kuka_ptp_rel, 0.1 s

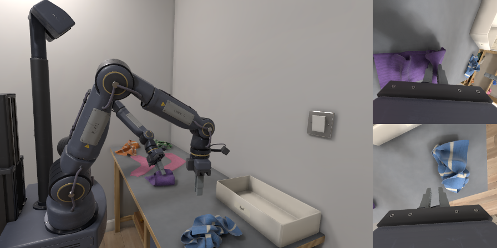R joints -3 20 -10 96 -18 63 17, 456 -295 896, 0 0 -100, -26 -96 0, 18. L joints 30 37 32 112 8 25 2, 468 97 811, 20 -65 -74, 20 -71 68, 10. Torso joints 410. Base. Camera 94 -906 1231, 44 89 -14, 90 -44 4

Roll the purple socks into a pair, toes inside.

L: PTP_REL {A1 1.77, A2 0.76, A3 1.03, A4 0.62, A5 0.91, A6 -1.09, A7 -0.98}
L: GRIP(5.8)
